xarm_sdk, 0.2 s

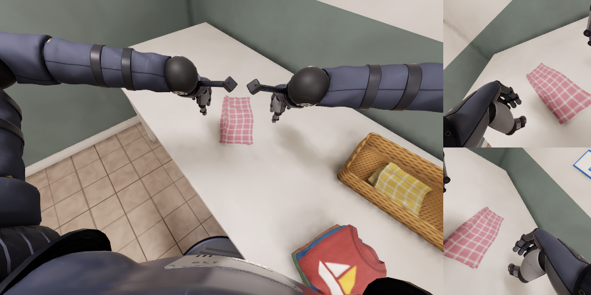R 545 -100 148, 6 0 -100, 100 0 6, 26, tips 15 26 124, 21 67 125, 4 68 125, -12 67 121, -28 70 109. L 545 124 148, 6 0 -100, -100 0 -6, 26, tips 15 -26 124, 21 -67 125, 4 -67 125, -13 -68 121, -28 -70 109. Base. Head 8 56. Camera 121 10 554, 55 8 -83, 14 -99 0
right.set_servo_cartesian([545.2, -100.0, 147.6, 176.7, 0.1, 90.0])
right.set_gripper_position(234)
right.move_thumb(14.9, 26.1, 124.4)
right.move_index(21.1, 67.3, 124.9)
right.move_middle(4.0, 67.7, 125.1)
right.move_ring(-12.3, 67.4, 121.2)
right.move_little(-27.8, 69.7, 109.0)
left.set_servo_cartesian([544.8, 124.3, 147.9, -176.7, -0.1, -89.8])
left.set_gripper_position(228)
left.move_thumb(15.4, -26.3, 124.4)
left.move_index(20.8, -67.1, 125.3)
left.move_middle(3.9, -67.0, 125.1)
left.move_ring(-12.9, -68.0, 121.3)
left.move_little(-27.6, -70.3, 108.9)
base.move(0.0, 0.0, 0.0)
head.move(8.1, 55.9)

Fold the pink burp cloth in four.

right.set_servo_cartesian([545.3, -99.9, 147.5, 176.6, 0.0, 90.0])
right.set_gripper_position(233)
right.move_thumb(14.9, 26.0, 124.2)
right.move_index(21.2, 67.2, 124.9)
right.move_middle(4.0, 67.8, 125.0)
left.set_servo_cartesian([544.9, 124.3, 147.8, -176.6, -0.1, -89.8])
left.set_gripper_position(227)
left.move_thumb(15.5, -25.8, 124.2)
left.move_index(20.8, -67.6, 124.9)
left.move_middle(3.8, -67.5, 125.0)
left.move_ring(-12.7, -67.7, 121.9)
base.move(0.9, 0.0, 2.2)
